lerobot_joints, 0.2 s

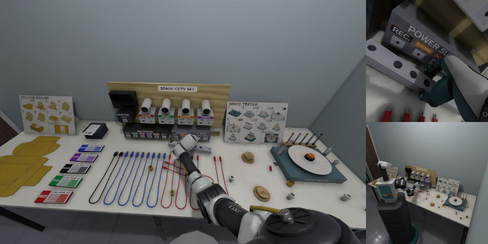R joints 28 6 58 -27 -52 49, 601 -364 36, 11 -8 -99, 76 -64 14, 31, tips 15 24 124, 24 69 125, 6 70 125, -10 41 57, -21 41 52. Torso joints 423. Base. Camera 73 -44 738, 70 -35 -62, -45 -89 0
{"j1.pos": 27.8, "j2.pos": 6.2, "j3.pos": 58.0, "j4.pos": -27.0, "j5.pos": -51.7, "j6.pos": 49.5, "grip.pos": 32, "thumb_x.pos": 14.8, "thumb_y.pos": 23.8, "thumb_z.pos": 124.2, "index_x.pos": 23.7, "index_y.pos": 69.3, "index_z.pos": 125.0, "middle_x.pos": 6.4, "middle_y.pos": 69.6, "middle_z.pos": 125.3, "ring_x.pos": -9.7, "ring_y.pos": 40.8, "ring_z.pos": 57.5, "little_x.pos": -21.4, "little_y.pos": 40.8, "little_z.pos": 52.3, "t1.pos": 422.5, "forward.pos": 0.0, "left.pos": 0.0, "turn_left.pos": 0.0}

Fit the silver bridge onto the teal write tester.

{"j1.pos": 23.7, "j2.pos": 7.4, "j3.pos": 69.1, "j4.pos": -28.5, "j5.pos": -63.2, "j6.pos": 54.2, "grip.pos": 17, "thumb_x.pos": 17.0, "thumb_y.pos": 47.7, "thumb_z.pos": 116.9, "index_x.pos": 22.3, "index_y.pos": 58.0, "index_z.pos": 122.0, "middle_x.pos": 5.4, "middle_y.pos": 57.5, "middle_z.pos": 121.0, "ring_x.pos": -10.5, "ring_y.pos": 41.5, "ring_z.pos": 57.0, "little_x.pos": -21.3, "little_y.pos": 41.5, "little_z.pos": 50.9, "t1.pos": 422.7, "forward.pos": 0.0, "left.pos": 0.1, "turn_left.pos": 0.0}
